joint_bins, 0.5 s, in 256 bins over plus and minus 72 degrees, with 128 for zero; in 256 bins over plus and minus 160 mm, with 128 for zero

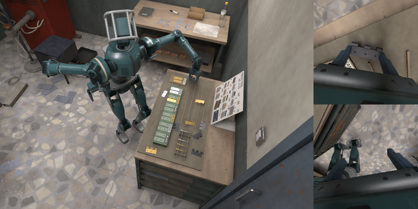R joints 19 118 16 126 -47 100 -141, 257 -327 350, 0 0 -100, 0 -100 0, 110. L joints 106 95 -122 99 -94 74 95, 331 534 38, 0 0 -100, 100 -1 0, 74. Torso joints 418. Base. Camera 1074 -604 1317, -44 42 -79, 64 77 5

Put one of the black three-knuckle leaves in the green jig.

128 128 128 128 128 128 128 255 126 115 137 149 128 135 98 139 128 128 128 128
